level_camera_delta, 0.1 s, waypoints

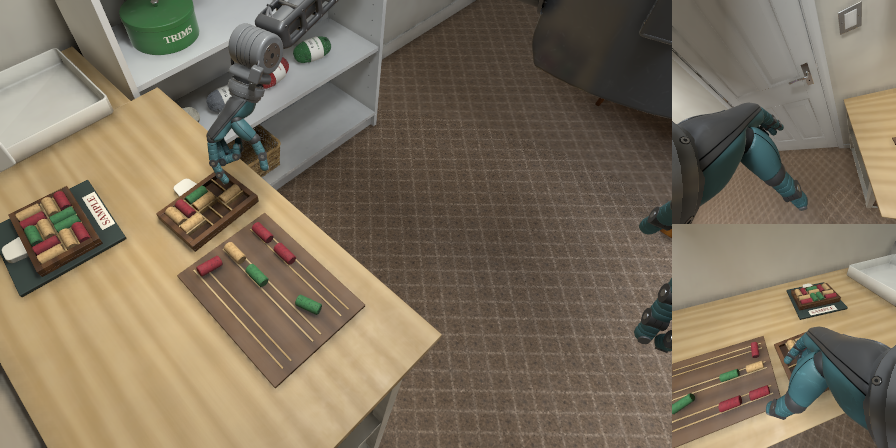R -181 679 605, 31 81 -50, -95 27 -17, 45, tips 15 6 125, 15 87 126, 6 44 74, -10 40 66. L 275 363 202, -12 99 1, 35 3 94, 96, tips 15 12 123, 21 -106 124, 4 -106 125, -13 -107 122. Base. Camera 817, 0 82 58, 100 1 0

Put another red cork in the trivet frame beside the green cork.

R511503491499519502501t500500500i500501500m500500500r500500500 L500500500 B500500500
